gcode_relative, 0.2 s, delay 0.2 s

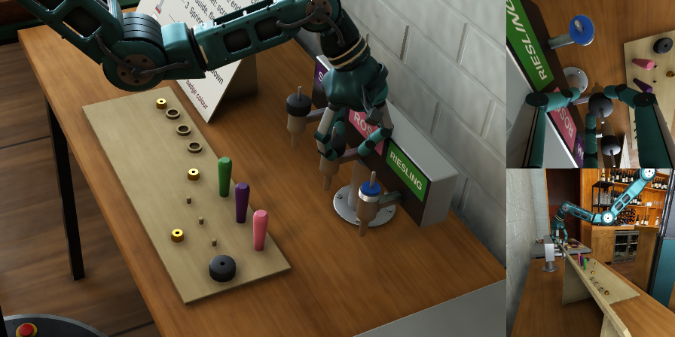R 576 221 181, 1 -1 -100, -100 1 -1, 47, tips 0 -28 151, 28 16 152, -31 18 153. Base. Camera 710 -798 1010, -20 72 -66, 95 31 4

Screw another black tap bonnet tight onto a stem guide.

G91 G1 X-1.3 Y0.6 Z-0.1 A-0.1 B-0.2 C0.2 S49.6
